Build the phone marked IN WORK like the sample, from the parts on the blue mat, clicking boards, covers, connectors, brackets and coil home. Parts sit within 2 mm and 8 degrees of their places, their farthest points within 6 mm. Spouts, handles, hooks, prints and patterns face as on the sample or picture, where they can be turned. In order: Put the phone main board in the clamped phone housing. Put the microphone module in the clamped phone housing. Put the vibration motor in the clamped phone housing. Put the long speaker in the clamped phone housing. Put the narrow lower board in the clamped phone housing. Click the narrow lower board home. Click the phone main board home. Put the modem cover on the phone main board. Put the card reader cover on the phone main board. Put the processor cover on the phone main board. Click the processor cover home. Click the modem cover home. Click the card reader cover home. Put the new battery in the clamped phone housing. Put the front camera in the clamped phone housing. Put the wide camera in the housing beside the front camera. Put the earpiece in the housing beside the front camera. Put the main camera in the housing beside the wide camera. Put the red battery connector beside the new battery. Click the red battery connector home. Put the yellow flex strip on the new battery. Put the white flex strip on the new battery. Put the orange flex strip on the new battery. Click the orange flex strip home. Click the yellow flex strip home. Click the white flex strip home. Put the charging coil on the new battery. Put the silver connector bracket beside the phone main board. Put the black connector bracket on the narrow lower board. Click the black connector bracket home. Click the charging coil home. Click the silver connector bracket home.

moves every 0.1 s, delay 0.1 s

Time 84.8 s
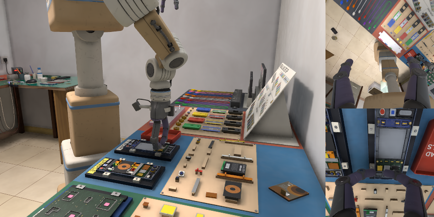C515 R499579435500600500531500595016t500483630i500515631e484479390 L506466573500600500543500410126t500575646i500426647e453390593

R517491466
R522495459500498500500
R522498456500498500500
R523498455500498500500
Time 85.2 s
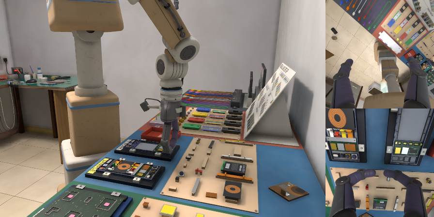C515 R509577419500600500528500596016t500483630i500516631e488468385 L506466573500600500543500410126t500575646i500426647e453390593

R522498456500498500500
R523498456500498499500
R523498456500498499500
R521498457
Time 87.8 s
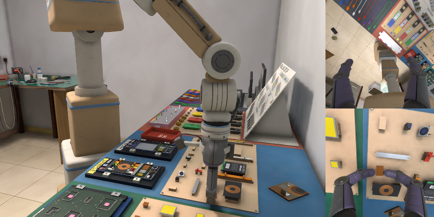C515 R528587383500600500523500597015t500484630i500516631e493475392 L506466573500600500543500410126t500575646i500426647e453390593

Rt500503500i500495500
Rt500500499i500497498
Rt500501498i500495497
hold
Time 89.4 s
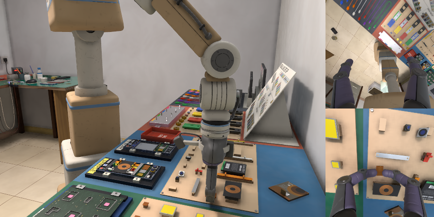C515 R528585383500600500523500597010t500486630i500513631e492471389 L506466573500600500543500410126t500575646i500426647e453390593

R490474521500486500500
R485481534500478500500
R481492543501472500500
R479497547501469501500
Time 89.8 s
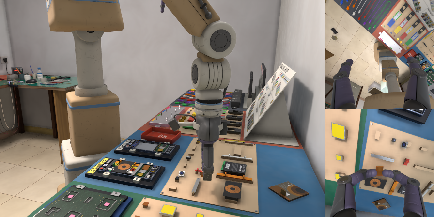C515 R523577394501600499498501600010t500486630i500513631e492462384 L506466573500600500543500410126t500575646i500426647e453390593

R480498547501468501500
R480499546501469500500
R479499547500468500500
R479498547500469500500
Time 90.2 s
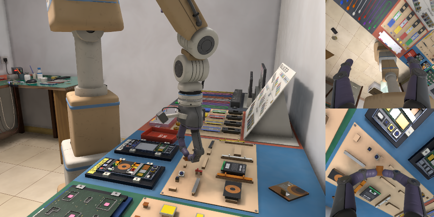C515 R515577414500600500453500588010t500486630i500513631e491466386 L506466573500600500543500410126t500575646i500426647e453390593

R480498547501469500500
R480499546501469500500
R481499545500470500500
R482500542500472500500
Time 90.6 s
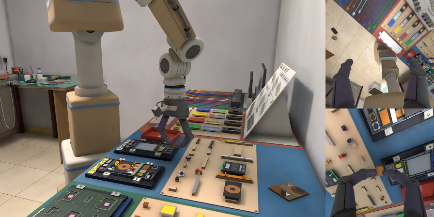C515 R506577434500600501418500558010t500486630i500513631e491475391 L506466573500600500543500410126t500575646i500426647e453390593

R485503535500477500500
R490508523500485501500
R495511511500493501500
R497507503500498500500
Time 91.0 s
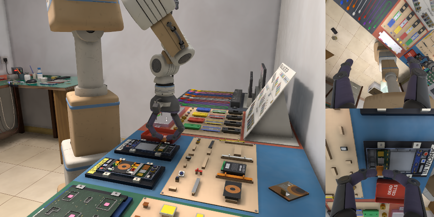C515 R501579446499600500405499531010t500486630i500513631e491483398 L506466573500600500543500410126t500575646i500426647e453390592

hold
hold
hold
hold
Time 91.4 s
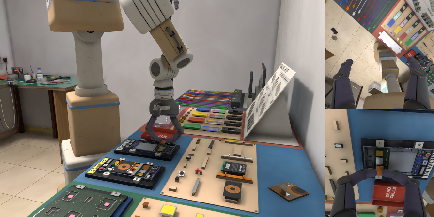C515 R501581447500600500405500531010t500486630i500513631e491484398 L506466573500600500543500410126t500575646i500426647e453390593

R499499500
R499500500
R499501500
R499502501
R499502501
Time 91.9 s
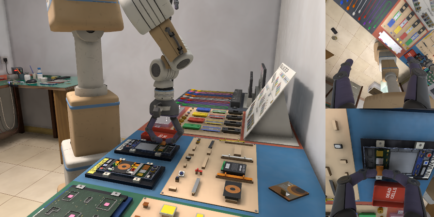C515 R501582447500600500405499531010t500486630i500513631e491484398 L506466573500600500543500410126t500575646i500426647e453390593

R499503501i500494496
R499503500
R499502500
hold
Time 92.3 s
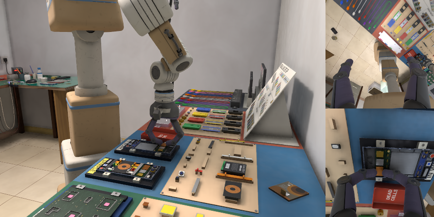C515 R501583447500600500405500531010t500486630i500513631e491485399 L506466573500600500543500410126t500575646i500426647e453390593

hold
hold
Rt500502499i500497499
Rt500500499i500499500
Rt500498500i500502500
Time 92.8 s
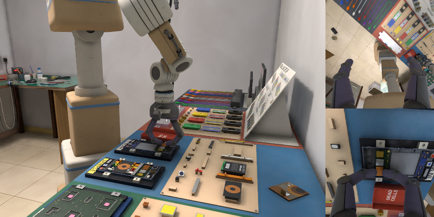C515 R501584447500600500405500531010t500486630i500513631e491485399 L506466573500600500543500410126t500575646i500426647e453390593

Rt500495500i500505500
hold
hold
hold
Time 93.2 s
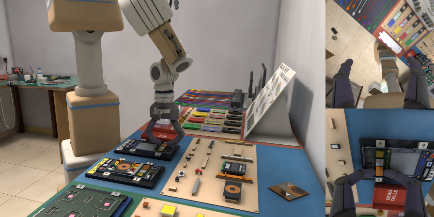C515 R501584447500600500405500531020t500481630i500517631e491485399 L506466573500600500543500410126t500575646i500426647e453390593

hold
R499496501t500501500
R499492500t500501500
R499489500
R499488500
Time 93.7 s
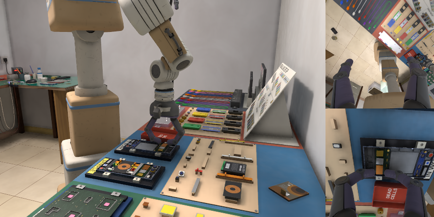C515 R501581447500600500405500531019t500482630i500517631e491484398 L506466573500600500543500410126t500575646i500426647e453390593

R499490500
hold
hold
hold
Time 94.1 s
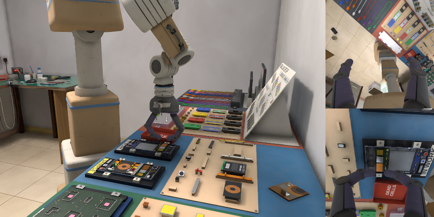C515 R501579447500600500405500531019t500482630i500517631e492483397 L506466573500600500543500410126t500575646i500426647e453390593

hold
hold
R499499501
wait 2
R499500500t500505500i500495500
R499501500
R499501500i500495500
R499501501t500503500i500495500
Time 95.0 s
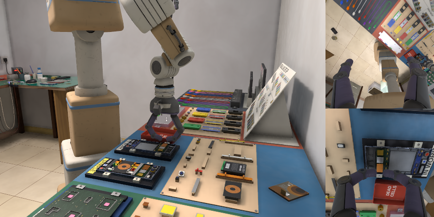C515 R501580447500600500405499531010t500486630i500513631e492483398 L506466573500600500543500410126t500575646i500426647e453390593

R499502501t500503500i500495500
R499502500t500503500i500495500
R499502499t500504500i500495500
R499501500t500504500i500495500
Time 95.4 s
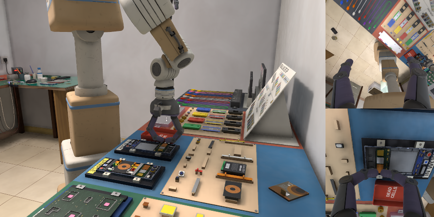C515 R501581446500600500405500531001t500490630i500508631e491484398 L506466573500600500543500410126t500575646i500426647e453390593

R499501501t500504500
R499501500t500500499i500498499
R499502500t500502498i500496497
R499502500i500495497
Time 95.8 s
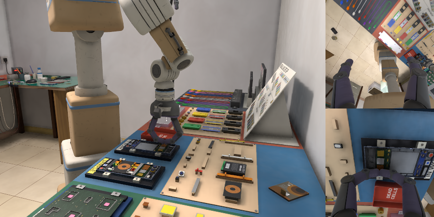C515 R501582446500600500405500531000t500492630i500506631e491484398 L506466573500600500543500410126t500575646i500426647e453390593

R498504500
R498506500
R499507501
R498509501t500507496i500489494
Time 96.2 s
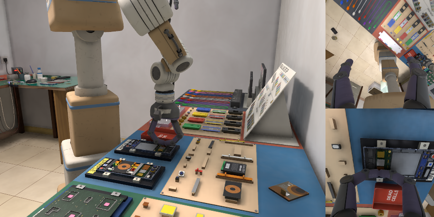C515 R501584446500600500405500531000t500492628i500505629e491485399 L506466573500600500543500410126t500575646i500426647e453390592

R498510501t500513493i500481488
R498511501500500500500t500515492i500478486
Ri500479487
R498508501t500514494i500479488
